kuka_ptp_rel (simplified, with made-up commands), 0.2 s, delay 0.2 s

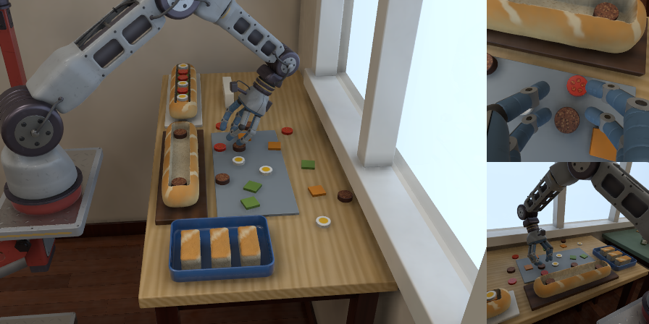R joints -25 51 80 7 83 -82, 736 248 63, -56 -13 -82, -24 97 1, 41, tips 18 -28 146, 18 29 146, -18 29 146, -18 -29 147. Torso joints 427. Base. Camera 651 -1032 779, 8 84 -54, 100 -9 0

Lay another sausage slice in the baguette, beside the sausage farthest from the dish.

PTP_REL {A1 0.04, A2 0.13, A3 -0.16, A4 -0.03, A5 0.03, A6 -0.03}
